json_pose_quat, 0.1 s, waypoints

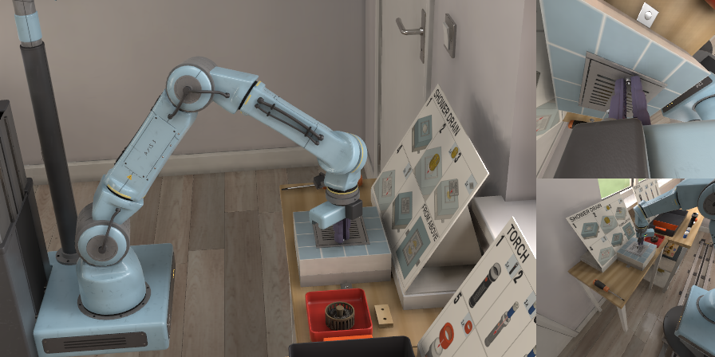R 578 -88 89, 0 0 -100, -79 -61 0, 7. Base. Camera 404 -1583 1078, 1 87 -49, 100 -5 -5
{"arm": {"position": [0.578, -0.088, 0.089], "rotation": [0.001, -0.898, 0.441, -0.002], "gripper": 0.007}, "base": [0.000, 0.000, 0.000]}

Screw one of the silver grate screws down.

{"arm": {"position": [0.580, -0.090, 0.088], "rotation": [0.000, -0.767, 0.641, -0.002], "gripper": 0.000}}
